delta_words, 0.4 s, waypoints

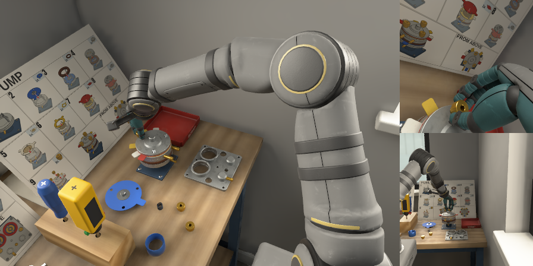R -167 531 561, 1 100 -2, -43 2 90, 11, tips 12 27 105, 20 50 105, 5 51 105. Base. Camera 638, -2 69 72, 100 3 0

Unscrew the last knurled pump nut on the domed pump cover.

R up 2 away 1 ccw 51 tipleft 1 close 11t502517494i498490497m500494498 B500500500
